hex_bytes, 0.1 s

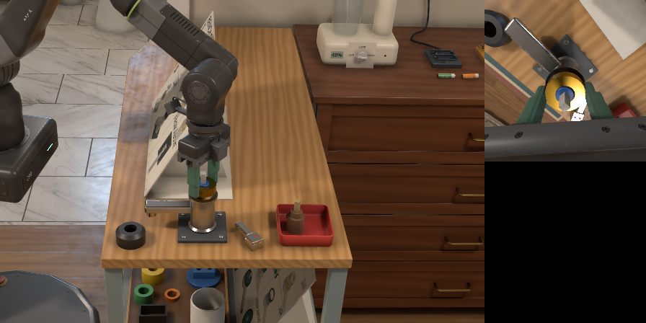R -35 919 1331, 0 100 0, 57 0 82, 51. Base. Camera 1031, 3 54 84, 100 -5 0

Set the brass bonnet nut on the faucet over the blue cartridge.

801800807800800800A15800800800
